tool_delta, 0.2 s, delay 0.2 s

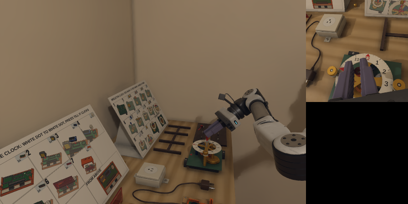R 216 375 786, -79 62 -6, -8 0 100, 11. Base. Camera 1305, -1 29 96, 100 2 0

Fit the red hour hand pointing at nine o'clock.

R498500504500500500495
